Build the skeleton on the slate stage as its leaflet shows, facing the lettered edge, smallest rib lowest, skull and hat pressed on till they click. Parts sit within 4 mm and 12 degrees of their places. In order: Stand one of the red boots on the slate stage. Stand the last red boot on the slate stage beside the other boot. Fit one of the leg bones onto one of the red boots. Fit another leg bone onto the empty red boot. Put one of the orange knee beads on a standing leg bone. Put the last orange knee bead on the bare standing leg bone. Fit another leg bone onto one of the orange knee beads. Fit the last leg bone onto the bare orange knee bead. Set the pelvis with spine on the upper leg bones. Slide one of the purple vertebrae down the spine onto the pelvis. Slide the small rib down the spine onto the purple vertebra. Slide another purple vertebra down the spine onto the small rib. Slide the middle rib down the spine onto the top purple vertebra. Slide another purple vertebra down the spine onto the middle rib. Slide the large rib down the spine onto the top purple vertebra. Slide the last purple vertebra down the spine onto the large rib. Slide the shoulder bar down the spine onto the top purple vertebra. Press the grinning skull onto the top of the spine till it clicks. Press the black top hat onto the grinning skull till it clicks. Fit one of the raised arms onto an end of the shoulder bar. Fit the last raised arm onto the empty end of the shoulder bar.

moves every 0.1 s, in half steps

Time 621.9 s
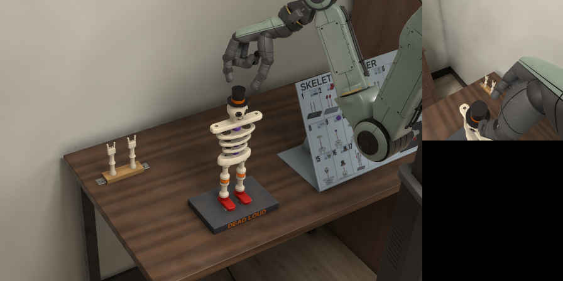C536 R524706600480591463412501548026t519525648i519588650m508552589r487548580e601720567

R458464499507512500500t500510500i501490500
R444476499510518500500t500502500i500498500
R426494496512522497500t501511498i502489498m500500497r500500497
R414512496515524496500t500499500i500499500m499500500r500500501
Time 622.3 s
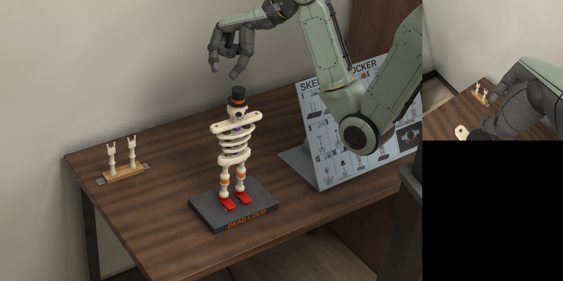C536 R512701600477593472419498559013t520534648i520579649m508552589r487548579e593718569

R407528499515526496500t500502501i500498501r500500501
R404540502516526495500t500503500i500498500r500500501
R406550506515524493500t501517495i502484495m500500497r500500497
R412558508515522493500t499500500i499500500m500501501r500501500
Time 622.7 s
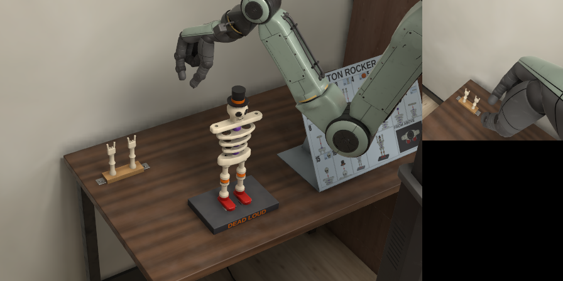C536 R494707601478596485430495571007t520538648i521575649m508552589r487548580e584716565

R416562510514522491500t499495502i499505502r500500501
R418566514513520489500
R420570518511518491500t500496501
R426574520511516491500
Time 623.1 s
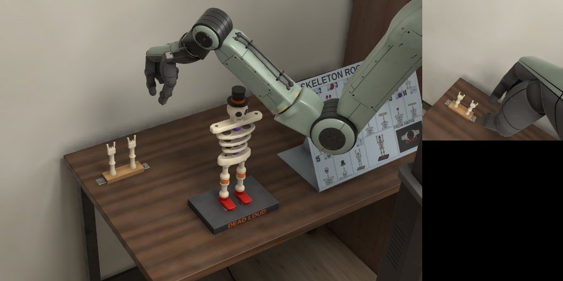C536 R473723604486599497442494582009t519536649i521576650m508553590r487548580e574713563

R431576524510514493500
R437576526508512493500
R444576526505510494500
R447574528505508494500
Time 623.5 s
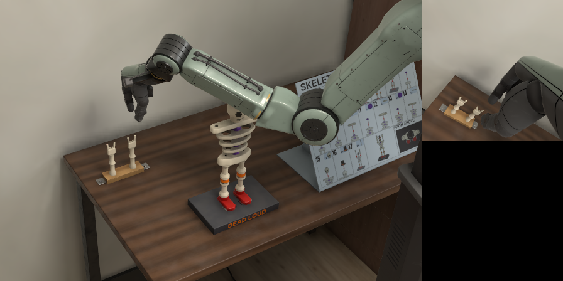C536 R459740610493600504450493586010t519535649i521576650m508553590r487548580e563707564

R453574530505506496500
R459574529504502498500
R470566525501502498500
R480550517
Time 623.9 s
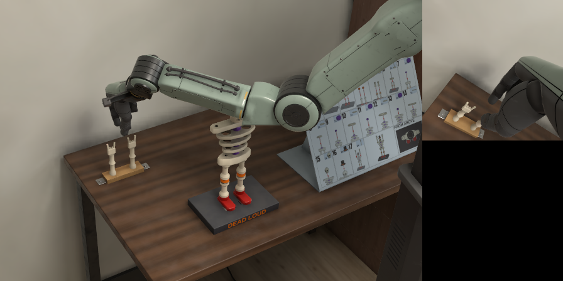C536 R450755616497600506452493588010t519535649i521576650m508553590r487548580e553700567

R490532510
R499514504
hold
hold
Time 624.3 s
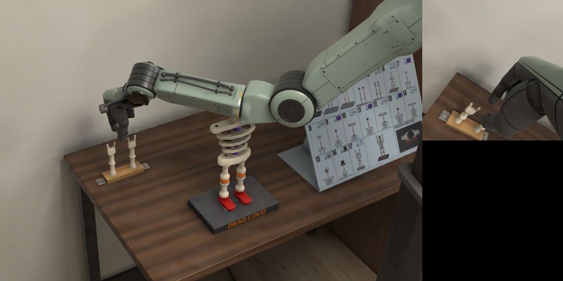C536 R448759617497600506452493588010t519535649i521576650m508553590r487548580e552699568

hold
hold
R500502503
hold
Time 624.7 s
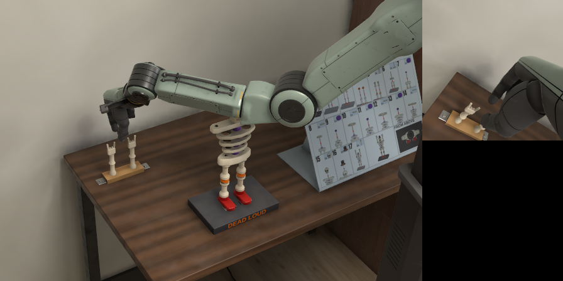C536 R448759617496600506452493588010t519535649i521576650m508553590r487548580e552699568

hold
hold
R490512500
R482524501
R479534502
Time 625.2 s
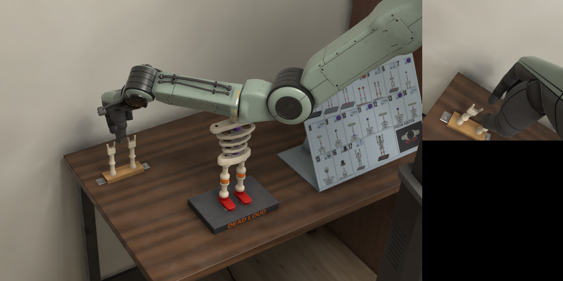C536 R446762618497600506452493588010t519535649i521576650m508553590r487548580e549697568

R482538501
R489540502
R492540501
R496534499
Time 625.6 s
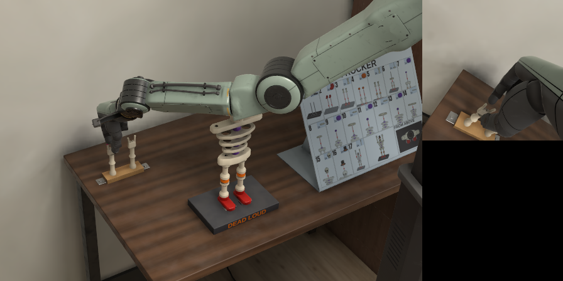C536 R443771618497600506452493588010t519535649i521576650m508553590r487548580e543691570

R498524499
R500512500
hold
hold
hold
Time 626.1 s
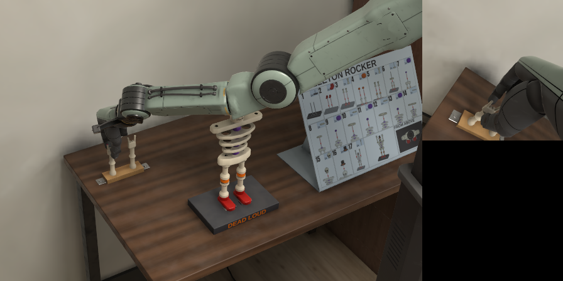C536 R443774618496600506452493588010t519535649i521576650m508553590r487548580e541689570

hold
hold
R501500498
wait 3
R500502500t500505500i500496500
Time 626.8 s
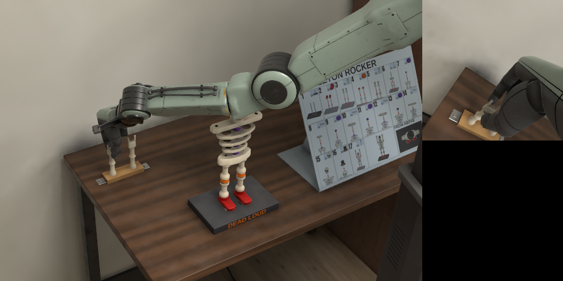C536 R443774618496600506452493588010t519535649i521576650m508553590r487548580e542689570

R499506502t500506500i500495500
Rt501506500i501494500
Rt501505500i501494500
Rt500505500i501494500
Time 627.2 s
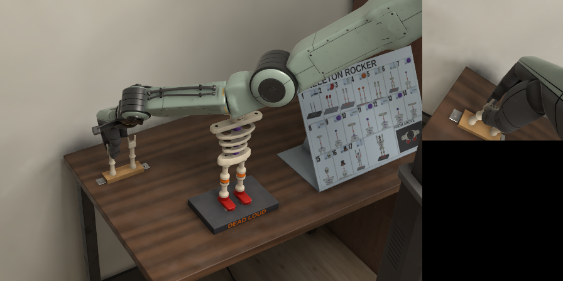C536 R443775618496600506452493588000t520542649i522570650m508553590r487548580e541688570

Rt500505500i501494500
Rt500503499i500497499
Rt501507497i501493497m500500497r500500498
Rt501508497i501493497m500499496r500500496
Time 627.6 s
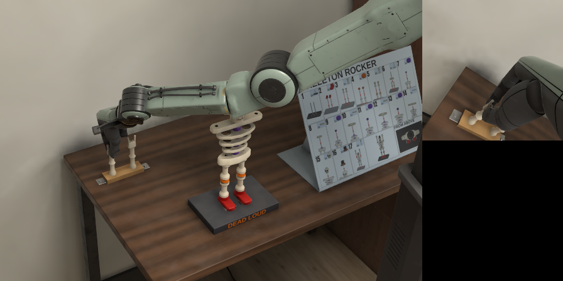C536 R443775618496600506452493588000t520544649i522567650m508553589r487548579e541688570

Rt501511497i502490497
Rt501511497i502489497m500500496r500500496
Rt501512497i502488497m501500496r500500497
R500496500t501513496i502487495m501500496r500500497
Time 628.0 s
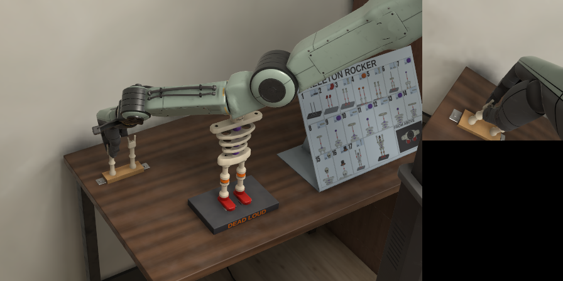C536 R443775618496600506452493588000t520545649i522567651m508553584r487548574e541688570

R500486500t502514496i502486495m500500496r500501497
R501474498t502515495i502485494m500500496r500501497
R503472500
R503476500t502516494i502484494m500501497r500501497
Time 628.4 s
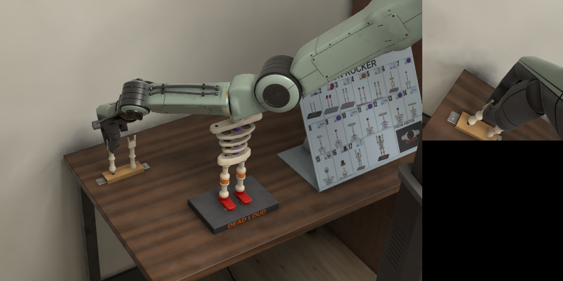C536 R443771618496600506452493588000t519545649i522566650m508552579r487549571e544691570

R500486500
hold
Ri503484494m500501498r500502499
hold
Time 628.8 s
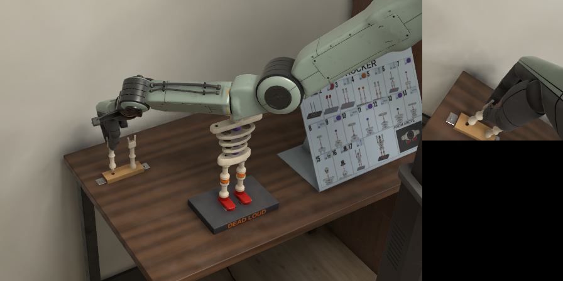C536 R443769618496600506452493588000t519545648i522566650m508554577r487551568e544692570

hold
R500490500e498490499
R500476500e498476499
R500462500e500464500
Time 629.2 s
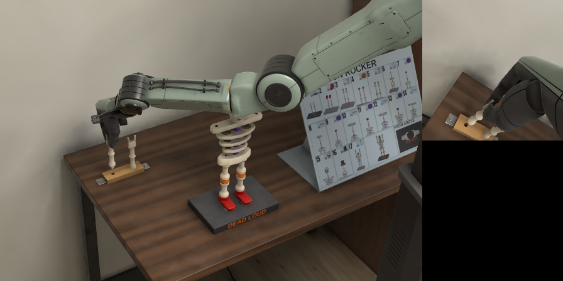C536 R443767618496600506452493588000t519545648i522566650m508554576r487552568e544689570

R503452500e503460500
R503448500e503460500
R502452501e500458500
R500456500e497456500
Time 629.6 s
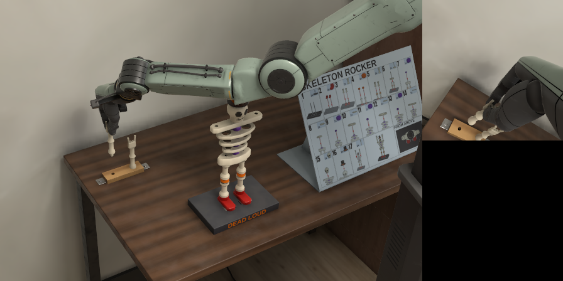C536 R443755618496600506452493588000t519545648i522566650m508554576r487552568e545681569

R500456500e497456500
R500456500e497456500
R500458500e497456500
R500468500t503516495e494454501
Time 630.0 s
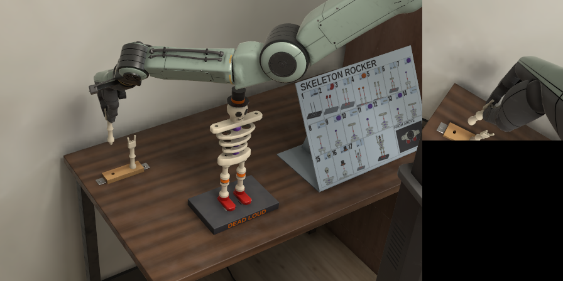C536 R443746618496600506452493588000t519545648i522566650m508554576r487552568e545671569

R500482500e494466501
Re497488500
hold
R500500500
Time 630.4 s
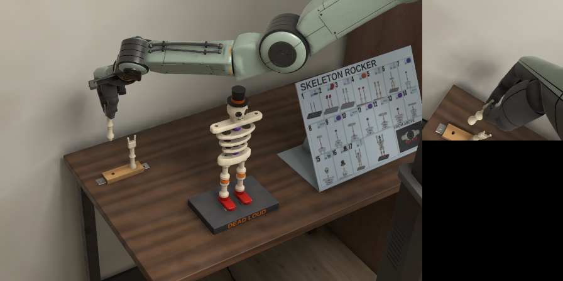C536 R443744618497600506452493588000t520545649i522566650m508554576r487552568e544666570

hold
hold
R513494502
R532486504
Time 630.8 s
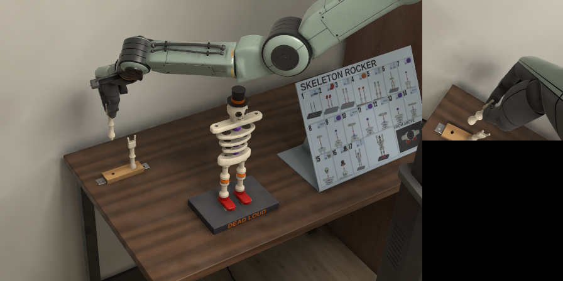C536 R445743618496600506452493588000t520545649i522566650m508554576r487552568e546668569

R551480505501500498500
R559474504
R565474503
R568474502
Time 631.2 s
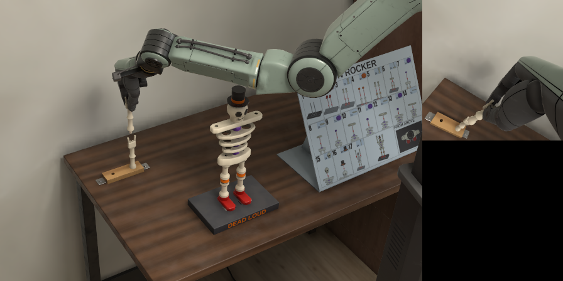C536 R456738619496600507452492588000t520545649i522566650m508554576r487552568e559679567

R576470504
R584466504500502497500
R592464506
R596462504
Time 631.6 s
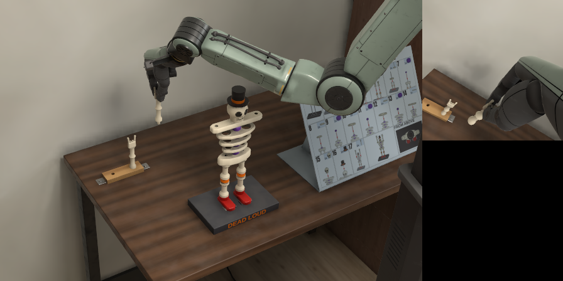C536 R477730620497600507453492588000t520545649i522566650m508554576r487552568e576688565

R598462502
R599462500
R597462496t504516495r500500499
R596460491
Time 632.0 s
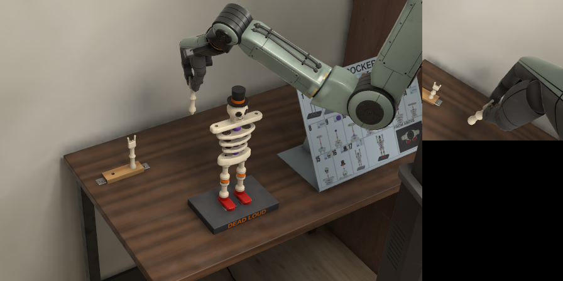C536 R496722619497600507453492588000t520545649i522566650m508554576r487552568e592694561

R595458485
R593458481
R592456473
R589456466
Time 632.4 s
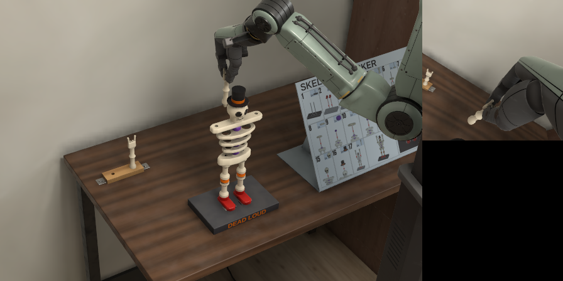C536 R517712615496600507453492588000t520545649i522566650m508554576r487552567e607696555

R581458457
R571462453498500499500
R555470456
R536482462
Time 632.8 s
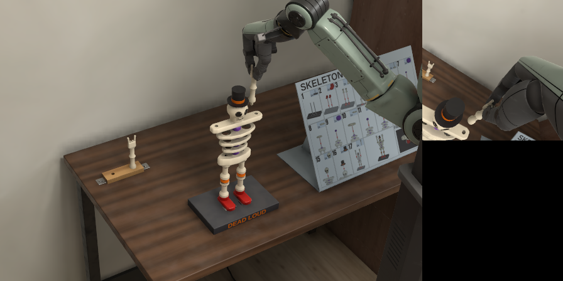C536 R533704604496600507453492588000t520545649i522566650m508554576r487552567e620696550

R518500476
R505514489
hold
hold
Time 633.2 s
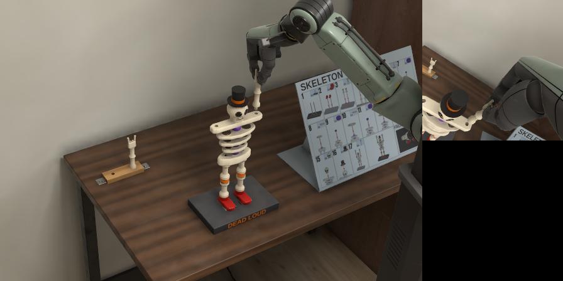C536 R535705602497600507453493588000t520545649i522566650m508554576r487552567e623696549

hold
R501502498
R503504500498502499500
R502506501498506499500
R499506502500506500500
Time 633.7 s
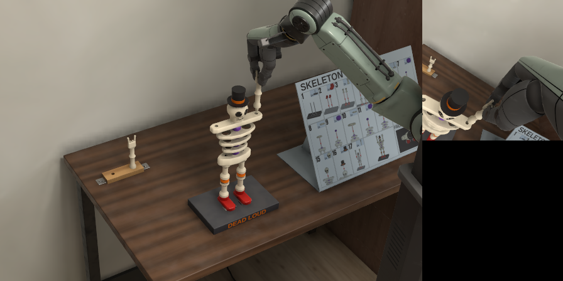C536 R535706602498600506454494589000t520545649i522566650m508554576r487552567e623696549

R500508500500506500500
R500508500
R500508500
R500510500
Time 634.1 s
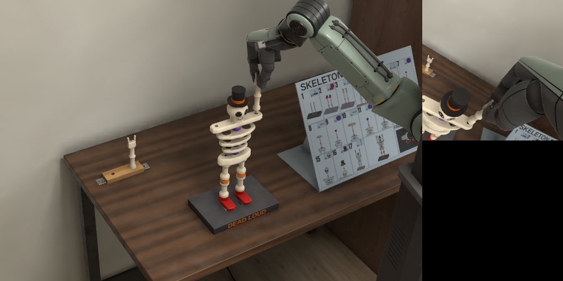C536 R535708602498600506457494590000t520545649i522566650m508554576r487552567e623696549

R500510500
R500508500
R500506500
R500506500
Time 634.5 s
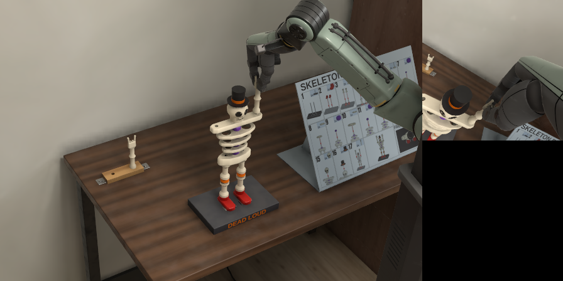C536 R535710602498600506457494590000t520545649i522566650m508554576r487552567e624696548

R500506500
hold
hold
Ri502485495
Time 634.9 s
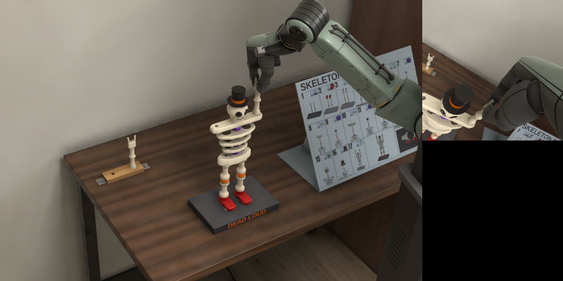C536 R535710602498600506457494590000t520545649i522566650m508554576r487552567e625696548

R500502500t502507498i501493498
Rt500499500i500499500
Ri500500499
Ri500501500
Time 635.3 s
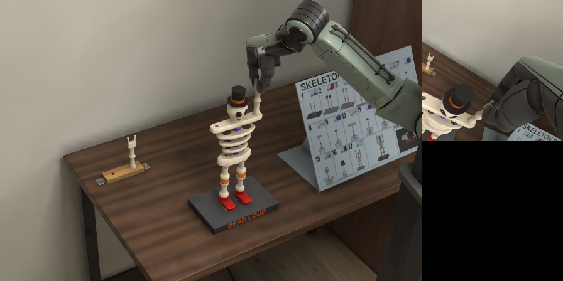C536 R535711602498600506457494590000t520543649i522568651m508554575r487552567e625696548

Rt500500499
Rt500499500i500501500
Rt500495500i499505499m500500501r500499501
R503500502t500491500i499510499m500499506r500498506
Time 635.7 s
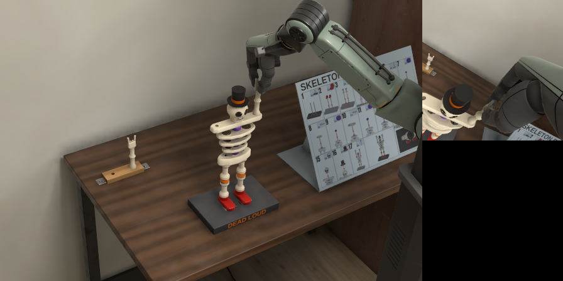C536 R535711602498600506457494590003t520540649i522571650m508554576r487551568e625696548

R517494507t500493500i499508500m500496507r500496508
R529486514t499497500i499504500m500499505r500497508
R537480520m500498505r500499506
R538480523m500499504r500500504
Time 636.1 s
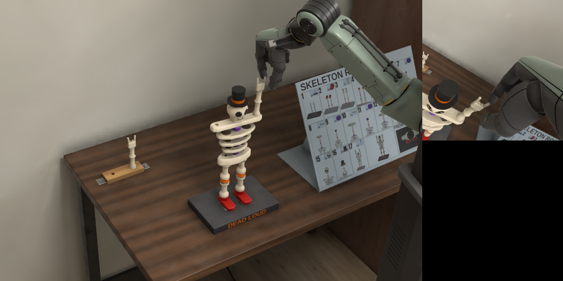C536 R541708605498600506457494590010t519535649i521577650m508551584r487548577e627695546

R526480529m500499504r500500503
R511482535498502499500m500500503
R488486541m500501502
R465492544m500501502
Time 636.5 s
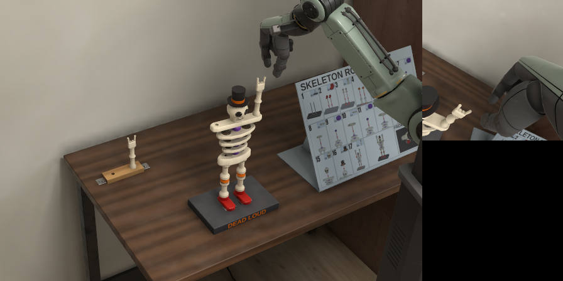C536 R542704613498600505458495590010t519535649i521577650m508551588r487548579e622696547

R444500543498500499500
R427508536498500499500m499501502
R417518521498502499500
R414528506
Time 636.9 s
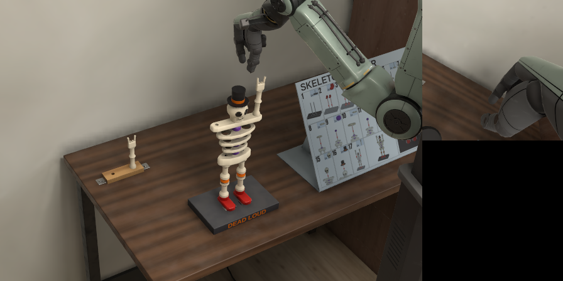C536 R526707620499600503458497591010t519535649i521577650m508552590r487548580e608696556

R417538489502504501500
R420546471503506502500
R426552459503506502500
R432556450503508502500
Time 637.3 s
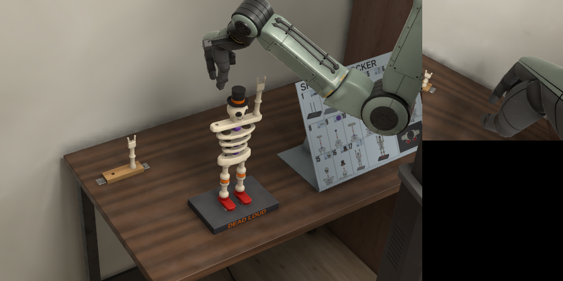C536 R510716615499600504462496592010t519535649i521577650m508552590r487548580e599695558

R436558446503508502500
R438556445503506502500
R447550451
R456542458500502503500
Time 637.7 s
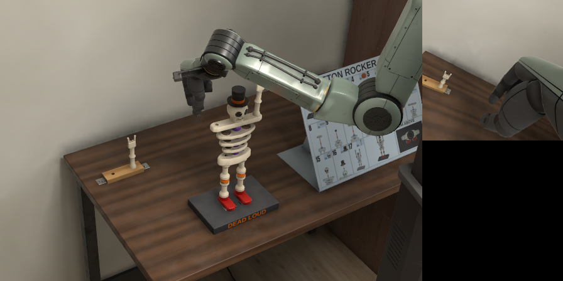C536 R495729602499600507466493594010t519535649i521577650m508552590r487548580e593694556

R468530469
R480520480499502502500
R489510492
hold
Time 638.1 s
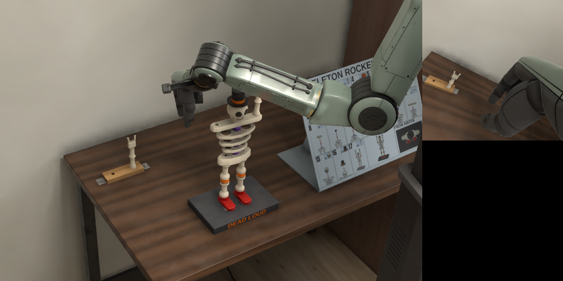C536 R491733599498600506468493594010t519535649i521577650m508552590r487548580e590693555

hold
hold
B504500499
B514500499
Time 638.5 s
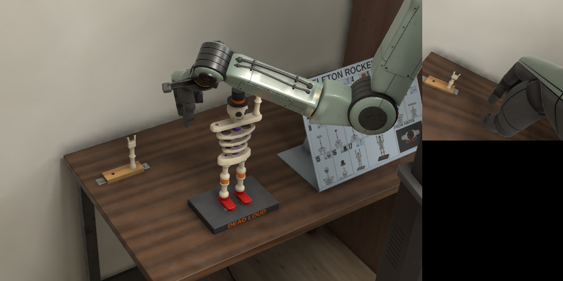C536 R491733600498600506468493594010t519535649i521577650m508552590r487548580e590693556

B528500500
B539500501
B546500500
B546500500
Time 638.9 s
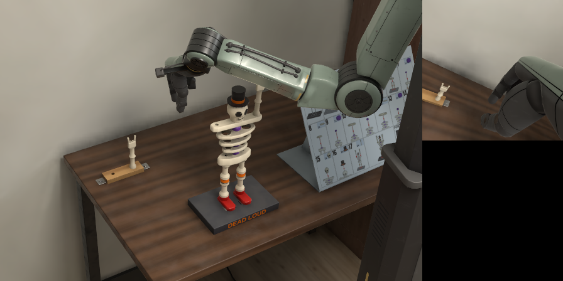C536 R487733615498600506468493594010t519535649i521577650m508552590r487548580e586694571

B541500500
B530500500
B516500500
hold
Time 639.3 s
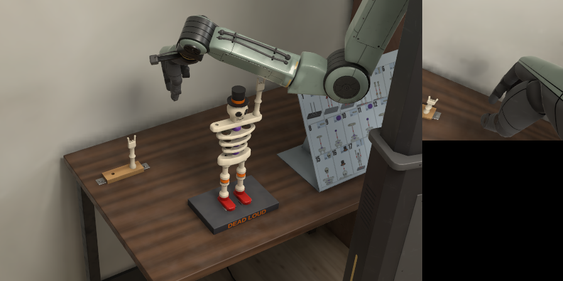C536 R482734628498600506468494595010t519535649i521577650m508552590r487548580e581693584

hold
hold
R500500500
hold
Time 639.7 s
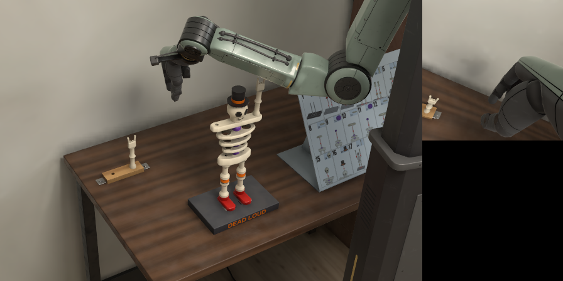C536 R483733627498600506468493594010t519535649i521577650m508552590r487548580e582693584

hold
hold
R500500497
R485514497500502500500
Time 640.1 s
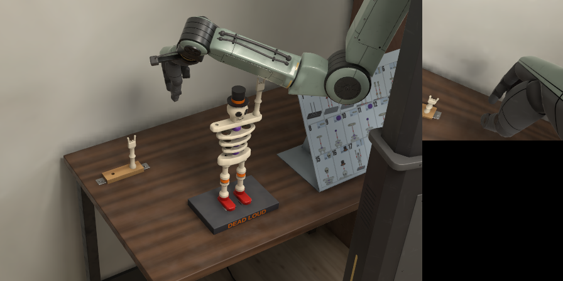C536 R483733627498600506468494594010t519535649i521577650m508552590r487548580e581693584

R469528495501506498500
R454540491502512497500
R443548490502516497500
R441556489502512497500
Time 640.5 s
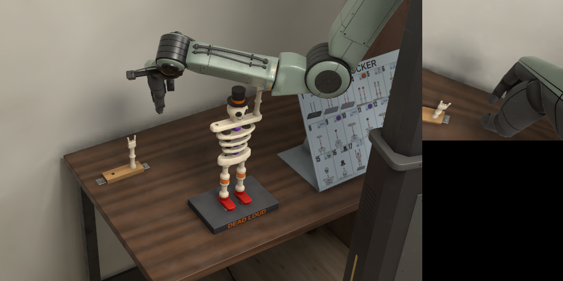C536 R472743625501600508477493597010t519535649i521577650m508552590r487548580e570690584

R443558490500504500500
R455558494499496504500
R467554498498490506500
R478544499498490506500
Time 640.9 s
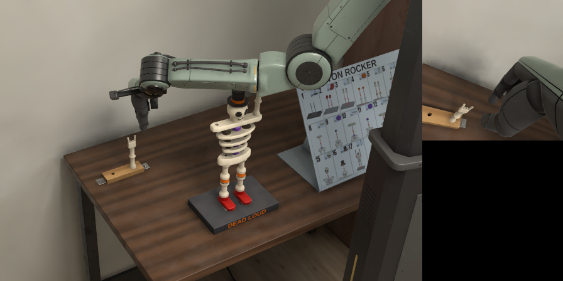C536 R463755624500600507475493596010t519535649i521577650m508552590r487548580e559685584

R487532501
R494518501
hold
hold
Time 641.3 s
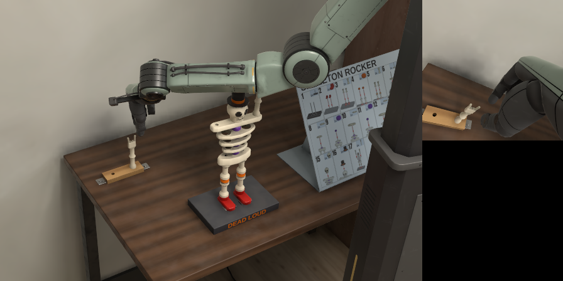C536 R461759624498600507473493596010t519535649i521577650m508552590r487548580e558684585

R492512504
R482524507
R478532506500498500500
R481538506
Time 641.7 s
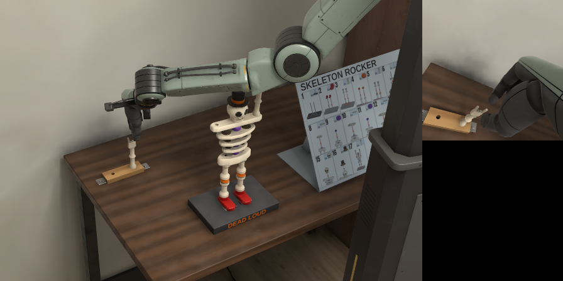C536 R458764625498600507472493596010t519535649i521577650m508552590r487548580e552681585

R488540503
R493540502
R496534502
R499524502
